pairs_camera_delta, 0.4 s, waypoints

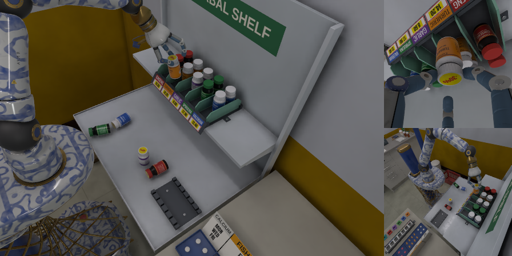R -67 -266 1017, 50 52 70, 43 -84 31, 48, tips 0 -25 146, 28 17 148, -32 19 146. Base. Camera 1728, 5 -65 -76

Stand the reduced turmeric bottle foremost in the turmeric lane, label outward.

position x=+3 y=+6 z=+11 rotation rx=-0.8 ry=-2.3 rz=+2.9 grip=-15 thumb thumb_x=+0 thumb_y=+3 thumb_z=-1 index index_x=-4 index_y=-4 index_z=-1 middle middle_x=+0 middle_y=+0 middle_z=+0 | base forward=+0 left=+0 turn_left=+0.0
